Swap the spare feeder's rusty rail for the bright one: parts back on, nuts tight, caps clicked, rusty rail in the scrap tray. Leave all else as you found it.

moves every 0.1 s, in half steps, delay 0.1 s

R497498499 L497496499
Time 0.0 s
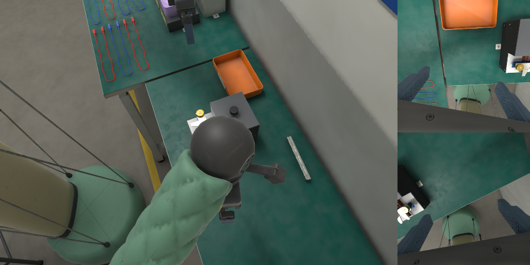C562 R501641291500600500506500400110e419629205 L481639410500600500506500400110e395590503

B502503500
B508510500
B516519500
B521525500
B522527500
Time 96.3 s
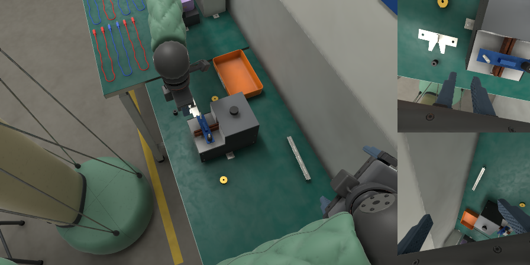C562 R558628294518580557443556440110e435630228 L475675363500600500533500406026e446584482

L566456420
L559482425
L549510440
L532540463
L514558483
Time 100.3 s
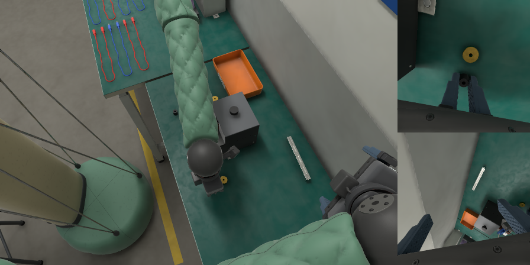C562 R558628294518580557443556440110e435630228 L491706314500600500534500406027e460604428

hold
L497496503
L497486503
L497472503
L499446507
L497424512
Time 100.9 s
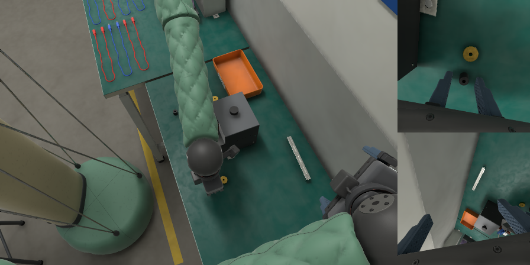C562 R558628294518580557443556440110e435630228 L491704314500600500534500406038e461603429

L498406525
L496400541
L494406561
L492414577
L491434591
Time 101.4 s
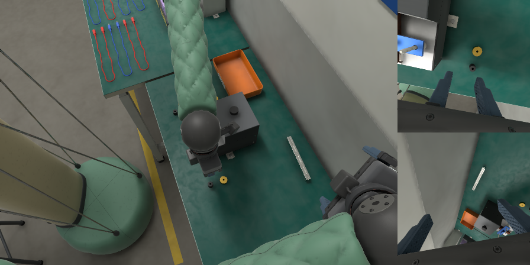C562 R558628294518580557443556440110e435630228 L490682323501600500534500406038e463591442

L493448601
L491468602
L491486595
L492506569
L496522541
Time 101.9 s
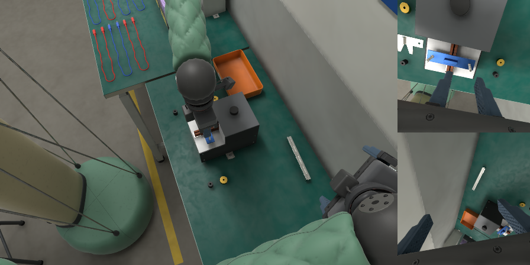C562 R558628294518580557443556440110e435630228 L488671347500600500534500406038e457582465

L496538517
L498548505
L497548503
L497540503
L497520503
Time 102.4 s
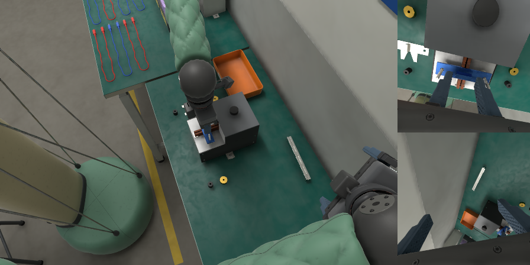C562 R558628293518580557443556440110e435630228 L488681352500600500534500406038e454586468

L496506502
hold
hold
L498498501500500500462
hold
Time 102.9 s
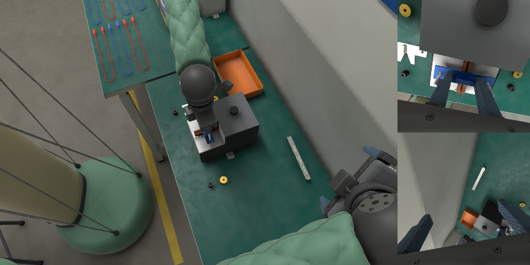C562 R558628294518580557443556440110e435630228 L488684352500600500534500406038e454588467

hold
hold
hold
L498488501
L498474501
L498456501
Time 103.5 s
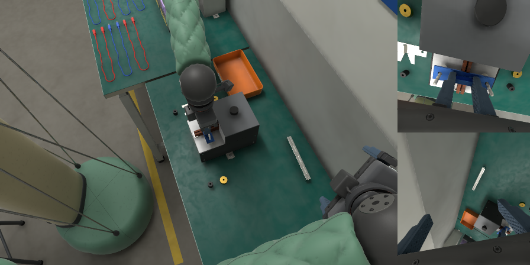C562 R558628294518580557443556440110e435630228 L488683352500600500534500406027e454587467

L497446503
L498440505
L498438510
L494442531
L494450557
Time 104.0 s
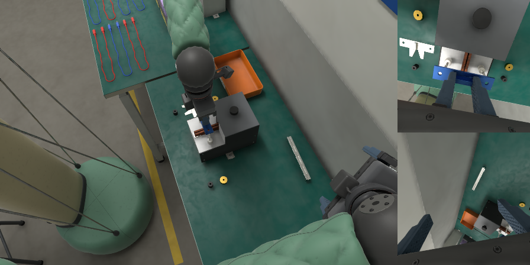C562 R558628294518580557443556440110e435630228 L488669353500600500534500406027e455581470

L490470585
L488490601
L488518605
L488538601
L490560585
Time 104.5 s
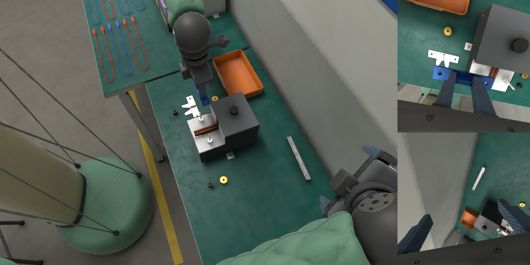C562 R558628294518580557443556440110e435630228 L486667376500600500534500406027e445575488

L491576571e466522527
L491590556e477530512
L494594542
L495598528
L497596519
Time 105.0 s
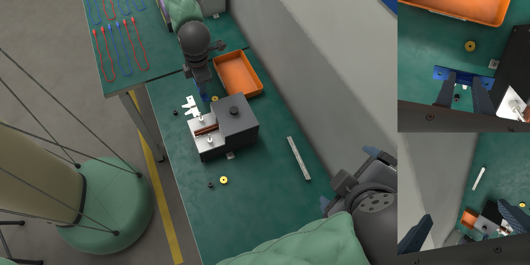C562 R558628294518580557443556440110e435630228 L485688392500600500534500406027e435581496

L497580508
L497558503
L498536501
L498522501
L497508499
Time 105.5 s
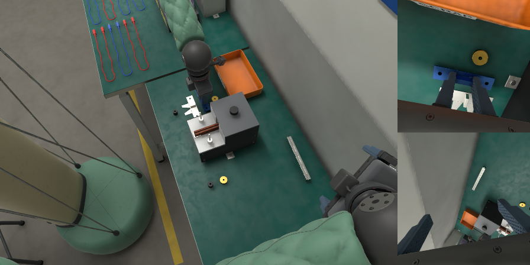C562 R558628294518580557443556440110e435630228 L485706394500600500534500406027e434590493

hold
hold
L498498501
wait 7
L498498501500500500511
hold
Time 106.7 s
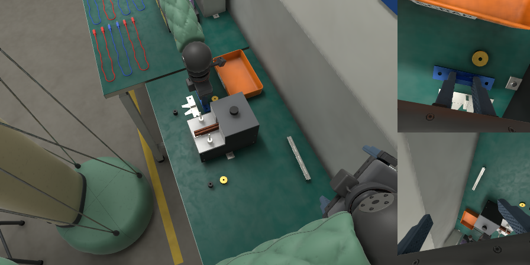C562 R558628294518580557443556440110e435630228 L485706393500600500534500406027e434591493

hold
L497496499
hold
L497486499
L498472501
L500450500
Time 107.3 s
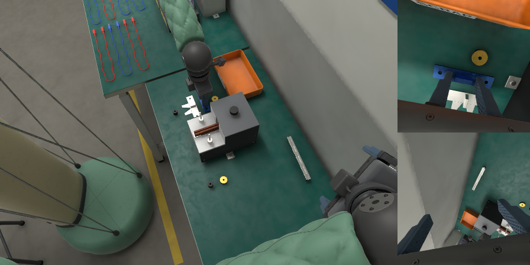C562 R558628294518580557443556440110e435630228 L485705393500600500534500406038e434591493

L501434497
L509418485
L518406471
L531402456
L540410446
